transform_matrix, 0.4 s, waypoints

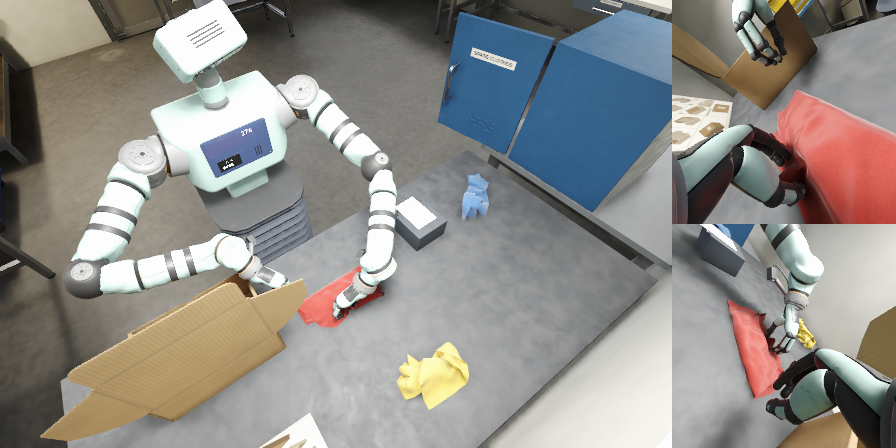R 420 -89 83, 8 5 -100, 83 55 9, 12, tips 13 27 105, 18 52 106, 3 51 105. L 537 45 12, 0 0 -100, 1 100 0, 33, tips 13 -17 105, 18 -62 105, 4 -63 105. Base. Camera 884 -138 925, -54 28 -79, 54 84 -7
right matrix: -0.550 0.831 0.078 0.420 0.835 0.548 0.046 -0.089 -0.005 0.091 -0.996 0.083; gripper: 0.012; thumb: 0.013 0.027 0.105; index: 0.018 0.052 0.106; middle: 0.003 0.051 0.105
left matrix: -1.000 0.010 0.002 0.537 0.010 1.000 -0.002 0.045 -0.002 -0.002 -1.000 0.012; gripper: 0.033; thumb: 0.013 -0.017 0.105; index: 0.018 -0.062 0.105; middle: 0.004 -0.063 0.105
base: 0.000 0.000 0.000

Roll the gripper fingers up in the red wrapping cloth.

left matrix: -1.000 0.010 0.001 0.537 0.010 1.000 -0.002 0.045 -0.001 -0.002 -1.000 0.011; gripper: 0.017; thumb: 0.013 -0.028 0.103; index: 0.018 -0.055 0.104; middle: 0.003 -0.060 0.105
